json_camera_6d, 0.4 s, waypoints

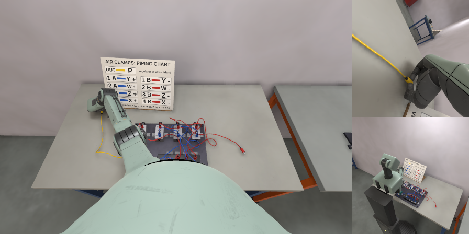R -467 -42 1001, -3 16 99, -100 8 -5, 0, tips 22 42 128, 24 69 131, 8 52 83, -13 49 74. Base. Head 0 56. Camera 811, 0 -56 -83
{"arm": {"position": [-0.467, -0.042, 1.001], "rotation": [0.082, 0.984, -0.159, -0.996, 0.075, -0.047], "gripper": 0.000, "thumb": [0.022, 0.042, 0.128], "index": [0.024, 0.069, 0.131], "middle": [0.008, 0.052, 0.083], "ring": [-0.013, 0.049, 0.074]}, "base": [0.000, 0.000, 0.000], "head": [0.001, 0.977]}

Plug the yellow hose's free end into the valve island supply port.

{"arm": {"position": [-0.468, -0.058, 0.979], "rotation": [0.082, 0.984, -0.157, -0.996, 0.075, -0.047], "gripper": 0.000, "thumb": [0.023, 0.045, 0.127], "index": [0.026, 0.065, 0.129], "middle": [0.008, 0.052, 0.077], "ring": [-0.013, 0.050, 0.069]}, "base": [0.000, 0.000, 0.000], "head": [0.001, 0.977]}
